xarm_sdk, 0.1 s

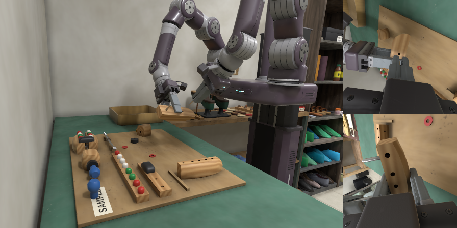R 425 38 144, 0 70 -71, 22 -69 -69, 38. L 365 96 208, 19 -65 -74, -2 75 -66, 5. Base. Camera 778 733 298, -43 -88 -19, -90 44 3
right.set_servo_cartesian([424.6, 38.5, 144.4, -136.0, -8.9, 8.9])
right.set_gripper_position(343)
left.set_servo_cartesian([364.6, 95.6, 207.5, -137.9, 7.3, -172.1])
left.set_gripper_position(42)
base.move(0.0, 0.0, 0.0)

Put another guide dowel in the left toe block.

right.set_servo_cartesian([424.8, 38.3, 144.6, -136.0, -8.9, 8.9])
right.set_gripper_position(258)
left.set_servo_cartesian([366.2, 93.2, 204.7, -138.1, 7.0, -172.5])
left.set_gripper_position(0)
base.move(0.1, 0.1, 0.0)
